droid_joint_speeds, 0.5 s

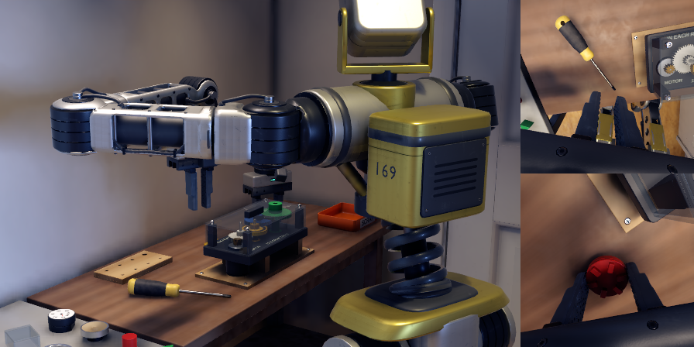R joints 76 14 -89 47 -98 79 33, 581 -138 37, 0 0 -100, 0 100 0, 47. L joints 92 52 -87 125 -86 93 -107, 350 177 187, 0 0 -100, 0 -100 0, 18. Torso joints 378. Base. Camera -936 896 600, 81 -54 -24, -56 -83 0

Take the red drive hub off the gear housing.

[-0.07, -0.06, -0.02, -0.12, -0.02, -0.07, -0.05, 0.67, 0.00, 0.00, 0.00, 0.00, 0.00, 0.00, 0.00, 0.84, 0.000, 0.000, 0.000, 0.000]
